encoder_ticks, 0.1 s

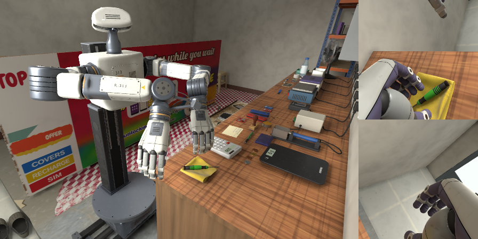R joints 106 39 -106 84 67 -94 104, 649 -298 246, 0 0 -100, 50 -86 0, 40, tips 15 19 124, 21 74 125, 4 74 125, -12 75 121, -28 77 109. L joints 89 9 -85 72 75 -58 21, 637 -102 216, 1 -1 -100, -71 71 -1, 32, tips 15 -23 125, 21 -70 125, 4 -71 125, -13 -71 122, -28 -73 110. Torso joints 641. Base. Camera 974 -635 622, -56 71 -43, 78 62 2
3252,2487,843,3009,2810,976,3226,40,15,19,124,21,74,125,4,74,125,-12,75,121,-28,77,109,3062,2152,1077,2869,2901,1385,2289,32,15,-23,125,21,-70,125,4,-71,125,-13,-71,122,-28,-73,110,641,0,0,2048

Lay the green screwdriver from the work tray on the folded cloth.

3252,2487,843,3009,2810,976,3226,39,15,20,124,21,74,125,4,74,125,-12,75,121,-28,77,109,3085,2249,1077,3006,2910,1361,2332,36,15,-22,125,21,-73,126,4,-72,125,-13,-73,122,-28,-75,110,641,0,0,2048
